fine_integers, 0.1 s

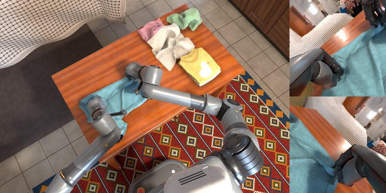R 608 -115 788, 7 1 -100, 96 26 7, 0, tips 17 44 121, 25 59 124, 6 59 124, -13 54 121. L 540 85 788, 6 0 -100, -100 -1 -6, 0, tips 15 -46 120, 24 -53 124, 6 -56 124, -13 -51 121. Base. Camera 143 74 1834, 32 -17 -93, -50 -87 -1
60763,-11487,78793,18837,24534,710,0,1681,4397,12082,2456,5863,12392,560,5860,12441,-1318,5389,12098,54042,8536,78785,-21990,21800,-705,0,1467,-4638,11995,2408,-5340,12371,560,-5595,12384,-1290,-5082,12137,0,0,0

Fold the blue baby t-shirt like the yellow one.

60589,-11528,78787,18986,24727,390,525,1681,3297,12282,2456,6063,12392,560,6160,12441,-1418,6189,12099,53595,8424,78782,-22162,21970,-382,368,1667,-3338,12395,2508,-6140,12471,560,-6095,12484,-1390,-5782,12137,0,0,0
